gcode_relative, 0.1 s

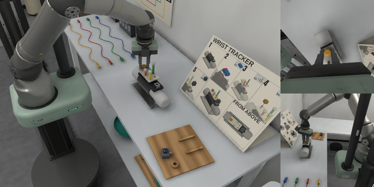R 124 476 137, 0 0 -100, 39 92 0, 23. Base. Camera 902 42 776, -65 35 -68, 47 88 0

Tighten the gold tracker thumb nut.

G91 G1 X0.1 Y-0.1 Z-1.2 A0.0 B0.0 C-11.9 S0.0
